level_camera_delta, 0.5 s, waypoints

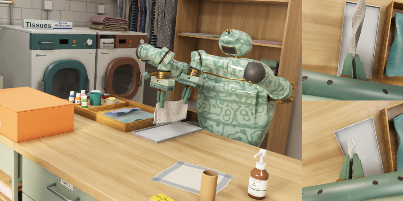R 72 392 1640, 0 100 0, -65 0 76, 5. L 185 390 1745, -26 94 -23, -66 0 75, 5. Base. Camera 545, 2 22 97, 100 -8 0

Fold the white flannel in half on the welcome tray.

R499500501500500500499 L499500501500500500499 B473429513
